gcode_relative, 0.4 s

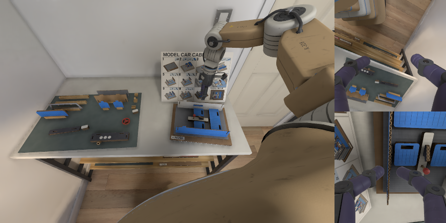R 418 -471 142, -3 3 -100, -79 61 4, 17, tips 0 -17 146, 0 17 147. L 179 297 503, 0 1 -100, 4 100 1, 60, tips 0 39 146, 0 -38 146. Base. Head -31 52. Camera 80 -40 651, 53 -32 -78, -52 -85 0

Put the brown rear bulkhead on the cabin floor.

T1 G91 G1 X-0.2 Y0.3 Z5.3
T2 G91 G1 X0.3 Y0.1 Z-0.1 A0.0 B0.0 C0.0 S60.2
